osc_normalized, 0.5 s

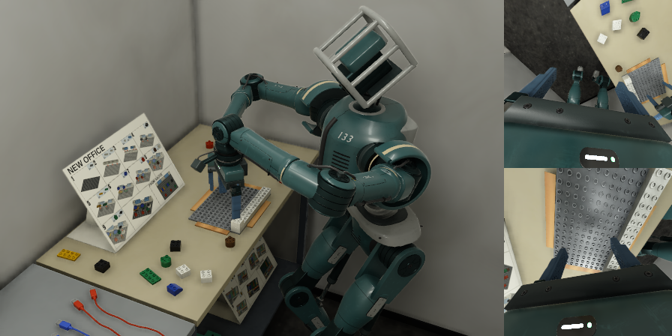R 376 -259 89, 0 0 -100, -96 28 0, 80. L 468 110 297, 0 0 -100, 0 -100 0, 110. Base. Camera 780 1214 1103, -27 -81 -52, -95 32 1

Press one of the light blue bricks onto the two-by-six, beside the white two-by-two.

[0.056, -0.601, 0.027, -0.006, 0.012, 0.594, -0.45, 0.000, 0.000, 0.000, 0.000, 0.000, 0.000, -1.00, 0.000, 0.000, 0.000]
